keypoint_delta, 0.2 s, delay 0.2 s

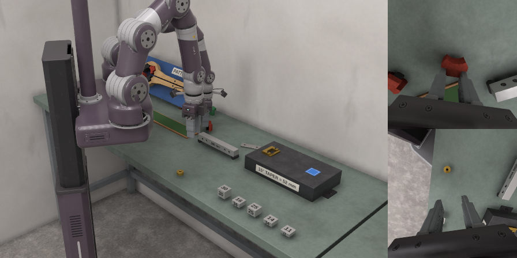R 0 769 1540, 0 100 -1, 42 0 91, 38. L 50 919 1935, -1 100 -1, 13 -1 -99, 27. Base. Camera 961, 0 44 90, 100 0 0

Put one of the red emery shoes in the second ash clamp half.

R500500500 L491431504496501527506500474 B500500500
